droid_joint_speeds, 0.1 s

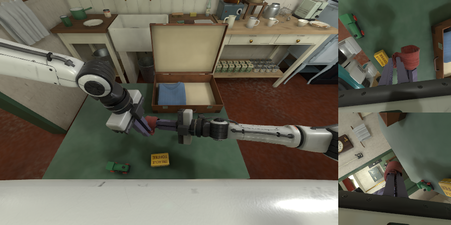R joints 54 45 -94 116 7 0 173, 380 70 139, 23 94 -25, -63 -5 -77, 4. L joints 116 38 -123 128 101 -51 156, 336 89 154, -2 -24 -97, 97 -23 4, 11. Torso joints 403. Base. Head 0 55. Camera 142 0 561, 57 0 -82, 0 -100 0

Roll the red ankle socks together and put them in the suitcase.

[0.00, 0.01, 0.00, 0.00, 0.00, 0.01, 0.00, 1.00, 0.02, -0.03, -0.01, 0.04, -0.04, -0.01, 0.08, 0.81, 0.000, 0.000, 0.000, 0.00, 0.00, 0.00]
